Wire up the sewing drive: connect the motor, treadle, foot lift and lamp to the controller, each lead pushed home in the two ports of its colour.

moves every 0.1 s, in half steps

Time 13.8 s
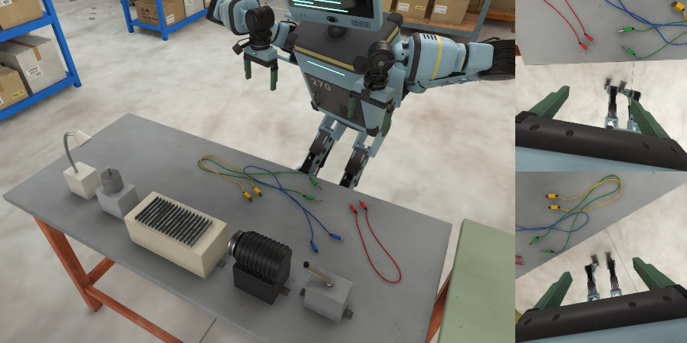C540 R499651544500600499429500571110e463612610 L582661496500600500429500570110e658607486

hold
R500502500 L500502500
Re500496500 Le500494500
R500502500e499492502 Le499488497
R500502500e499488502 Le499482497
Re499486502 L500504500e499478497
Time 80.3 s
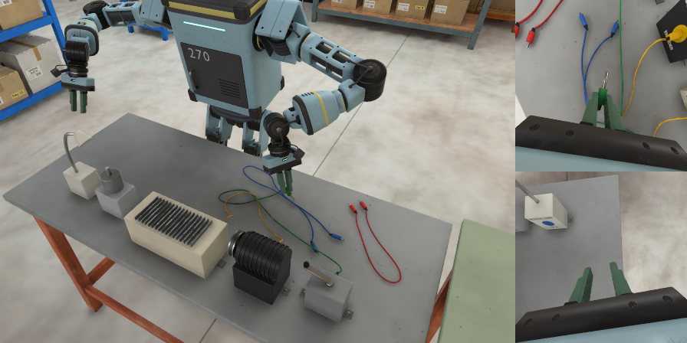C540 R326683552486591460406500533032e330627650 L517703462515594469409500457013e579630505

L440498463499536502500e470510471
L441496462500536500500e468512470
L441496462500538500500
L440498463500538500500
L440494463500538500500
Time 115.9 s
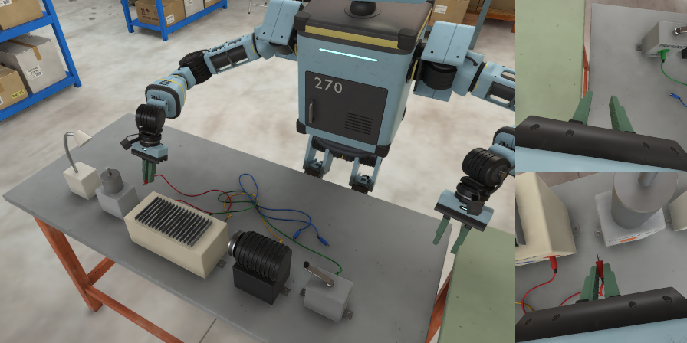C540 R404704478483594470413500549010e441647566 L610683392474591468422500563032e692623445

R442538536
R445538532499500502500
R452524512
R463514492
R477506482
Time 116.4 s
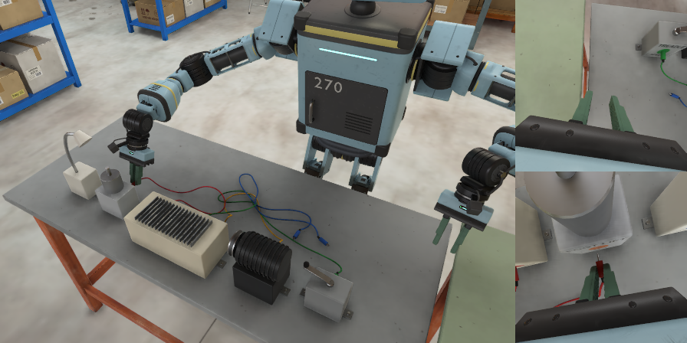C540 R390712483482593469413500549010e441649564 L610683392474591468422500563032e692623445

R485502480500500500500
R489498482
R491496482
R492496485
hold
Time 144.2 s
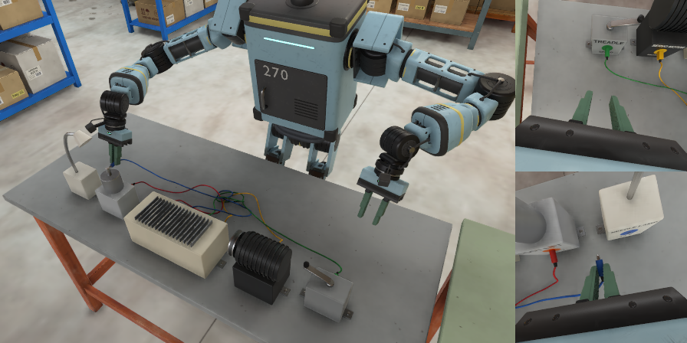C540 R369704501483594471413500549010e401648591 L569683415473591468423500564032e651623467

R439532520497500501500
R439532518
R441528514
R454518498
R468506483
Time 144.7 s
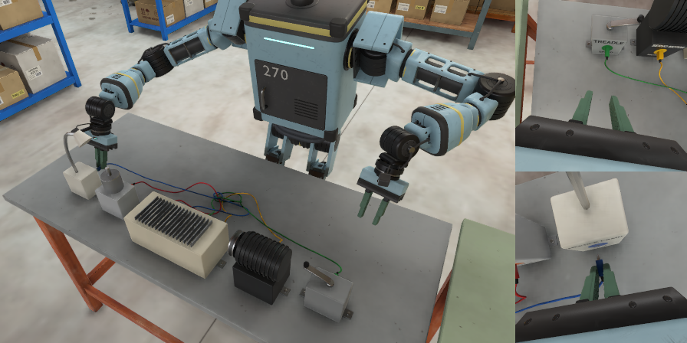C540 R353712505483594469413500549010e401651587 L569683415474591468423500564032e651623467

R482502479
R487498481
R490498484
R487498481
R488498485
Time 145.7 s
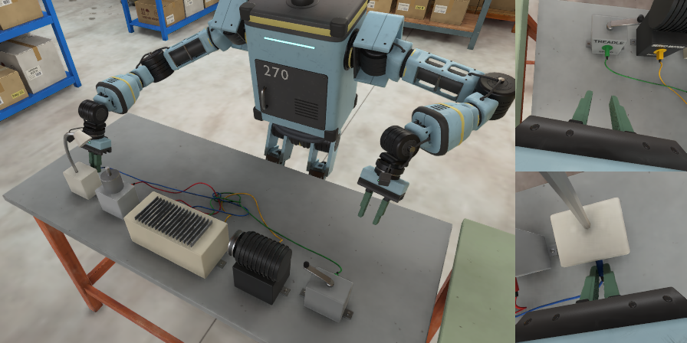C540 R350712500484594471413500549010e402652579 L569683415473591468423500564032e651623467

R487500477
R483500473494500504500
R483500473
hold
R488500479
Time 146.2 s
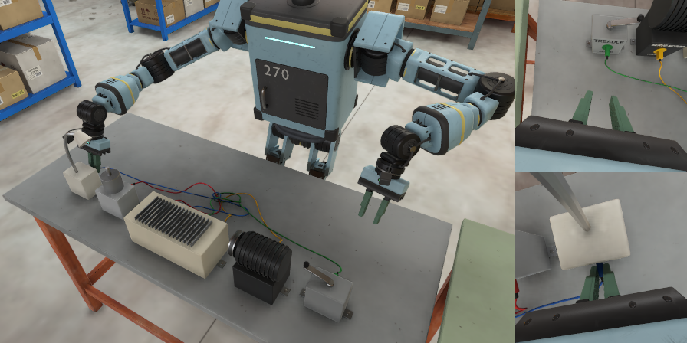C540 R350712500485595473413500549010e402652577 L569683415473591468423500564032e651623467

R490500484
R495500490
R496498494
R497498495
R498498493497500501500
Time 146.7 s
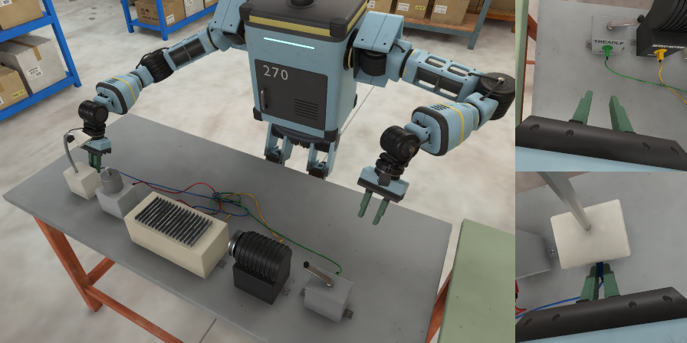C540 R350712500483594470413500549010e402652580 L569683415473591468423500564032e651623467

hold
hold
R497498495497500501522
hold
hold
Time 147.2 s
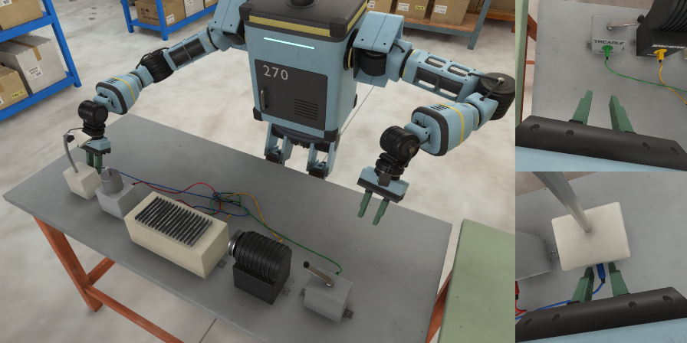C540 R350712499483594470413500549032e402652580 L569683415474591468423500564032e651623467

hold
hold
R500500500
hold
hold
R503486503500500500538 L500500500500500500538
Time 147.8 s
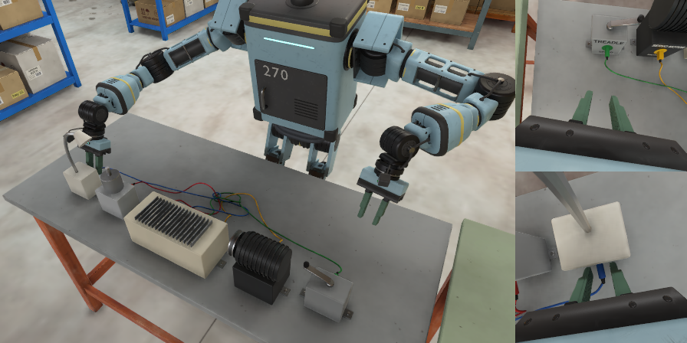C540 R350712499483594470413500549032e402652580 L569683415474591468423500564032e651623467

R507470511
R514452528
R524442548
R537446567
R543454580e495438599
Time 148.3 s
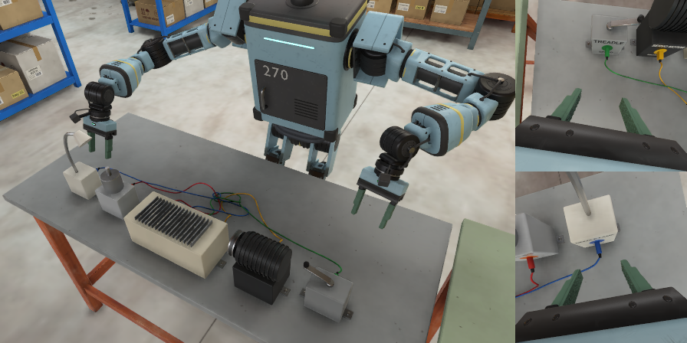C540 R356699511482594469413499549070e400645594 L569683415473591468423500564070e651623467

R544458578e498426594
R540456570
R531468552
R518476533
R508490515
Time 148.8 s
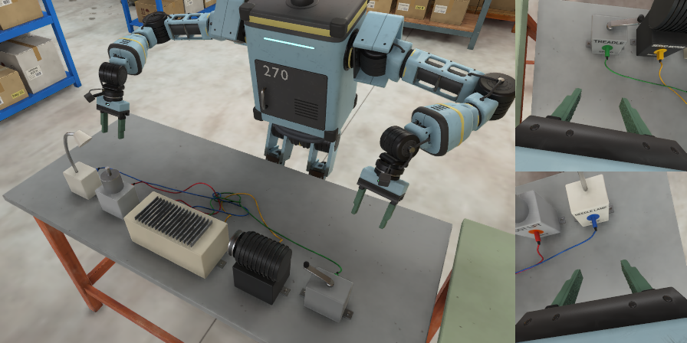C540 R365690525482594470413499549070e400627613 L569683415473591468423500564070e651623467

hold
hold
hold
hold
hold
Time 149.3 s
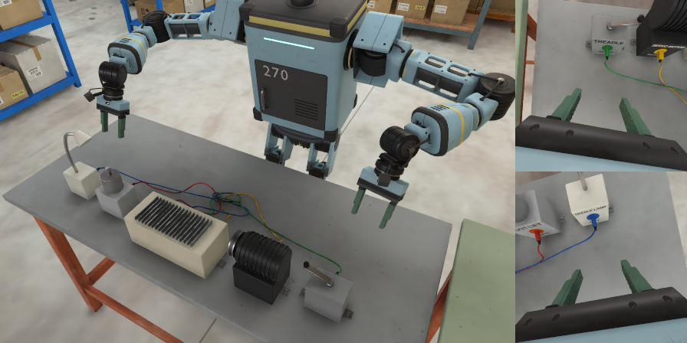C540 R365690526483594470413500549070e401627614 L569683415474591468423500564070e651623467

hold
hold
hold
hold
hold
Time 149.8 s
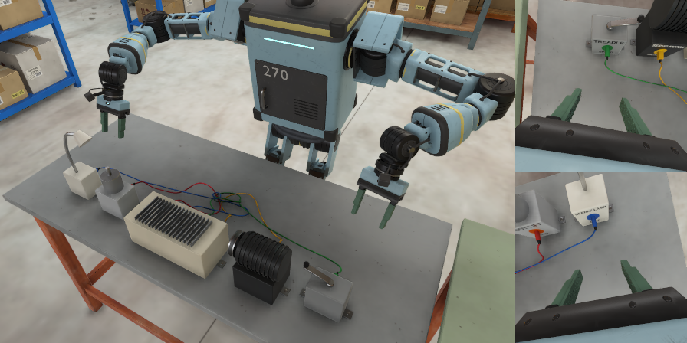C540 R365690526483594470413500549070e401627614 L569683415474591468423500564070e651623467

done
